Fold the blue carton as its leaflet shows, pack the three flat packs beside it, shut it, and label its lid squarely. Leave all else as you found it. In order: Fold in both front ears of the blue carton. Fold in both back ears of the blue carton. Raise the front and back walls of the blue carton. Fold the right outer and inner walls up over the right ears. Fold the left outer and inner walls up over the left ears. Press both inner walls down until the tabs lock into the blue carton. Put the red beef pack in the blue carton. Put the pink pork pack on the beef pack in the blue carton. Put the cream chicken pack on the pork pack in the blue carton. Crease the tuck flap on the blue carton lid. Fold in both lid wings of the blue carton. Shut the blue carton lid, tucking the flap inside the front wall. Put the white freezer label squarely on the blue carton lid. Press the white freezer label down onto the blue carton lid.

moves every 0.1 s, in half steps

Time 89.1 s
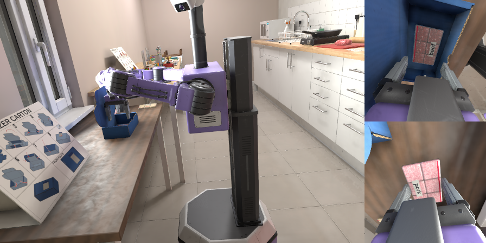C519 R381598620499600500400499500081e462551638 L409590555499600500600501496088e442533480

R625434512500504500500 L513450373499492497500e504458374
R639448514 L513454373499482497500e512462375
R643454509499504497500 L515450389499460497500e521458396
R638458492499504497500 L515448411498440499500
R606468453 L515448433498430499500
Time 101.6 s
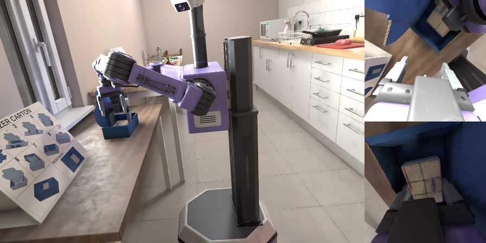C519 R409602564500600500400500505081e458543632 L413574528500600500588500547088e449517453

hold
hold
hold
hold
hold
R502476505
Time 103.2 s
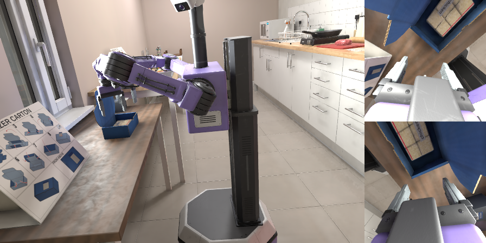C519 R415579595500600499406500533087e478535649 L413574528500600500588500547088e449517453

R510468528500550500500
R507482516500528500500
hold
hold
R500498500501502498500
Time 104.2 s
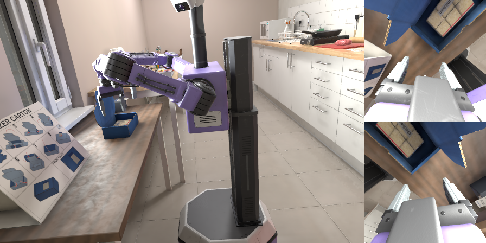C519 R416574599501600499417501555076e481533650 L413574528500600500589500546067e449517453

R479500530485566494468 L490450509497550512500e500500506
R476500533482574492500 L485444511497554512500e497502507
R475498535482576492500 L471444512497556512500
R476500533482576492500 L456446512499552508500
R475500535483576493500 L439458512499544502500
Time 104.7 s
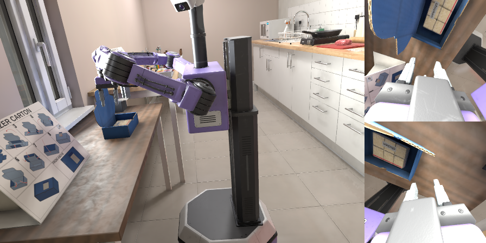C519 R411575605503599487451512587044e483534651 L409564530493600500599507513051e448517455

R473500534483576493500 L424470512500532496500
R474498532483574493500e513510510 L418482510499520493500
R474498531483566493500 L421488508499514491500
R481500525487550495500 L439492505499508493500
R489500515492532499500 L460496503
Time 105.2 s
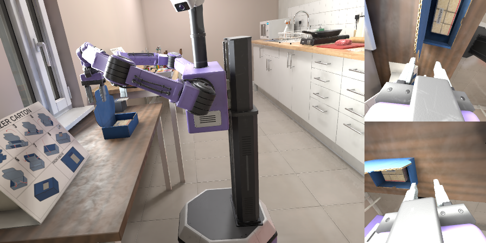C519 R406575611499597476497524597044e485535653 L394560532497600500600503496051e445520466

R495500507 L480498502
hold
R500498500500502500500 L498500499500500500500
hold
hold
hold
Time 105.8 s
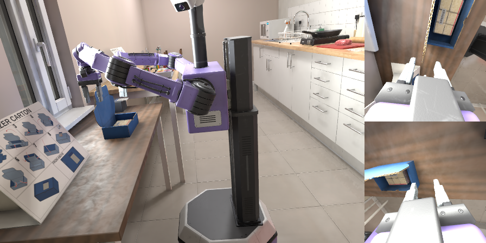C519 R406575612497597475504526597044e486535653 L392559533498600500600502495051e445521469

L495502511501500498464
L490506520500500496500
L492508520500500494500
L495506517
L500502522e498512525
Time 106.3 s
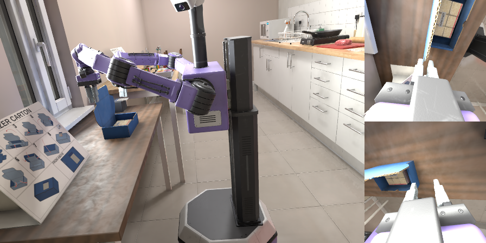C519 R406575612497597475504526597044e486535653 L391560535501600500600499496015e445522474

L500500532
L501500544
L502500553
L503500555
L503500551500500504500
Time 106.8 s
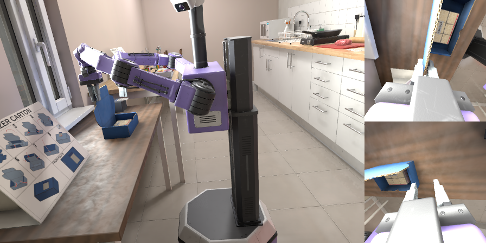C519 R406575612497597475504526597044e486535653 L391560543501600500600499496015e446524483

L501498539501500524500
L498498525502500548500e501468444
L498496514502500570500e503456408
L509496504504500584500e511448394
L525498502504500595500e523442401
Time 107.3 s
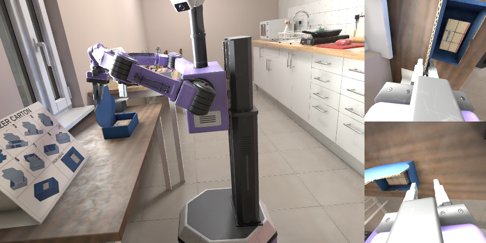C519 R406574612497597475504526597044e486535653 L391560549471596500596529496015e447519476

L541500500505502604497e535434419
L546504499505502619508e544432457
R500500500 L544508499504502632490e548434509
L535510499505502636497e546448562
L523506503504504601507
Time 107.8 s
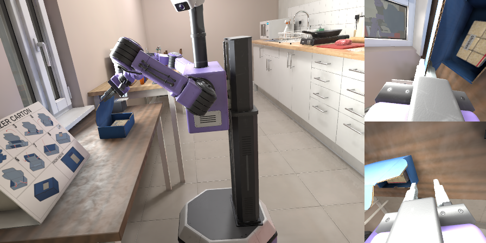C519 R406574612497597475504526597044e486535653 L398561548412547501547588498009e455506469

L513502505
hold
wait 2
L500500500499500502500
hold
hold
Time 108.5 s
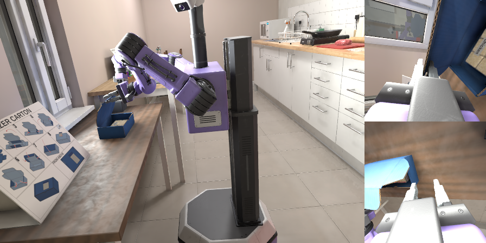C519 R406575612497597475504526597044e486535653 L399562548403523504523597499015e457505475

L504502500501500524500
L509504499502500548500e509506567
L509506499503500577500e512522609
L507506499504500595500e496556624
L507504503503502588500e481574603
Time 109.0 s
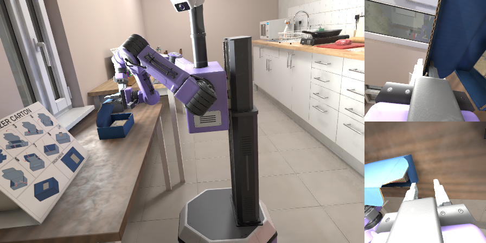C519 R406574612497597475504526597044e486535653 L400562548400492503492600500016e458507487

L508504506501504561500e480564563
L502498505500502515500e496516516
L496494500498500462500
L489490500496498425500
L485490500497500408500e500448379
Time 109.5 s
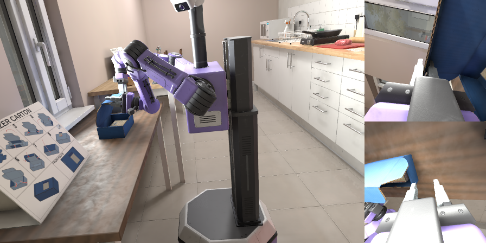C519 R406575612497597474504526597044e486535653 L400562548401485503485599500015e457509489

L483492504497504408497e491472380
L481494505499504413496e486492393
L480494502498504417500e483508411
L483494484498502430503
L489496480499502454500
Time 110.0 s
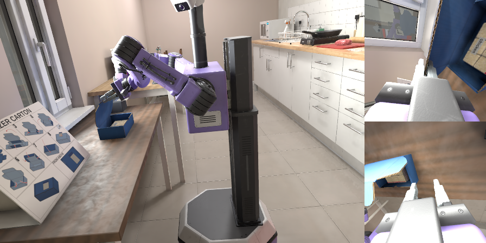C519 R406575612497597475504526597044e486535653 L396561548410543503543590498012e454507469

hold
hold
hold
hold
L500500489502498494500
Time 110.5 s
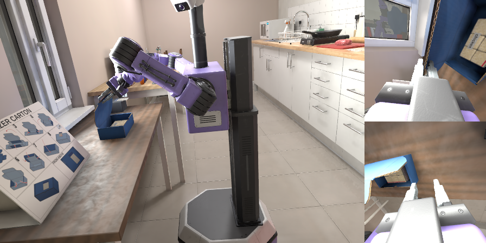C519 R406575612497597475504526597044e486535653 L395561546414551503551586498015e454507465

L500502442513486469500
L501504392526474442500e507512395
L509506383541460432500e510516387
L520510404547452437500
L529510436550446447500
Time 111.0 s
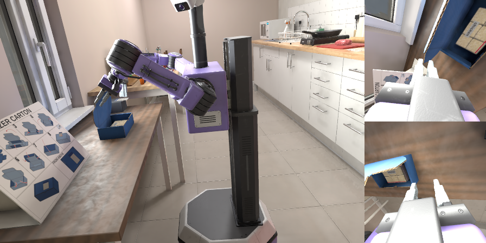C519 R406574612497597475504525597044e486535653 L396562530433575502573565522014e455509450

L534508455550444453500
L533510462549442455500
L531510461549442455500e512512451
L526514463547440454500e508516456
L520516467543440453500e505518461
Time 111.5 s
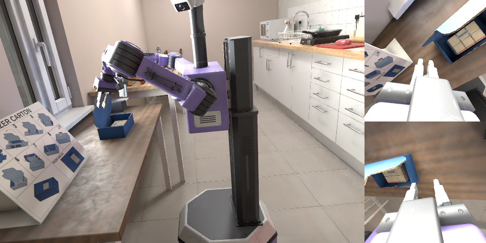C519 R406574612497597475504526597044e486535653 L402564522458590509570526566014e458510440

L511522472539438453500e500518474
L503528477533436451500e495518485
L497534481529434449500e490518494
L492536484528434449500e485520500
L488536487524438452500e484520502
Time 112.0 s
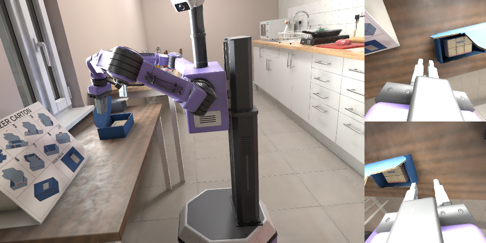C519 R406574612497597475504526597044e486535653 L403570517483597518537489592014e457514437

L487532488521444455500e484522502
L490524492516458466500
L493516495509472478500
L497508497505486489500
hold
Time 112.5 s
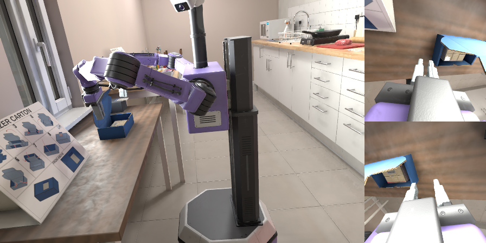C519 R406575612497597475504526597044e486535653 L401574516499597526506475597014e455517437

hold
L500500500
hold
hold
L500500500500500500530
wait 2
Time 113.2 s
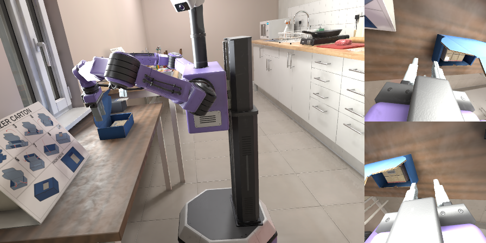C519 R406574612497597475504526597044e486535653 L401574516500597526505474597044e455517437

hold
R486500498501498509500 L491500501501498503500
R463500496500496522500 L473500502501498509500
R441500495499494528500 L455500503501498513500
R431498495499496523500 L444500505500498515500
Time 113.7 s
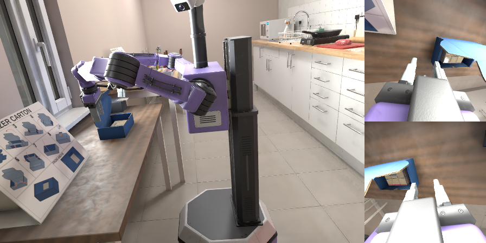C519 R402574612490596474500526597044e485536653 L398574516496596526505474596044e454517438

R428500496 L439500505499496517500
R426500496 L438500505499496517500e487510516
R438500492 L448500507500496515500
R460500486 L466498514
R487500484 L489500515
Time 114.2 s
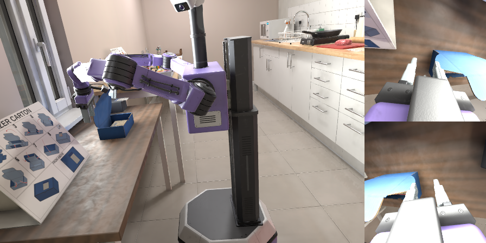C519 R389575610485595474498526597044e477534648 L387575517486596526505475597044e452518442

R510502487 L510500513501500503500
R523502492 L523502507
R526502494 L526504504
R526502494 L526504506
R525502491 L527504509
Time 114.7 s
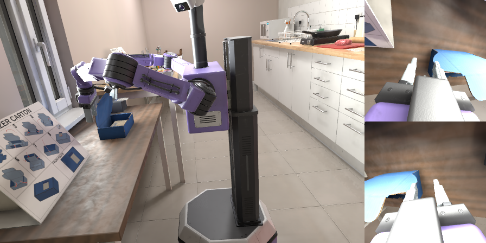C519 R392575609484595474498526597043e479534649 L390575519485595526506475597044e453517441

R528504490 L528504510
R531504487e518510514 L533504509
R535504484e518512514 L535504514
R534504480 L535504519
R533504472 L535504525
